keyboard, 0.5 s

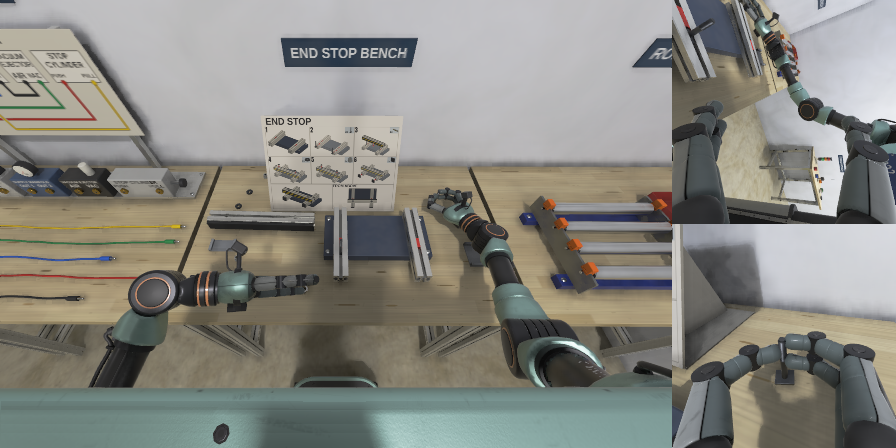R 338 639 582, -33 22 92, 94 -1 34, 2, tips 0 -11 129, 12 8 130, -12 8 130. L -63 462 191, 96 24 16, 28 -91 -30, 126, tips 0 75 145, 12 -74 147, -12 -74 147. Base. Head 0 54. Camera 1539, 0 81 58, 100 0 0

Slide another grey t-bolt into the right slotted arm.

R> a5 r26 s12 q3 x2 index 0 -1 0 middle 0 -2 -1
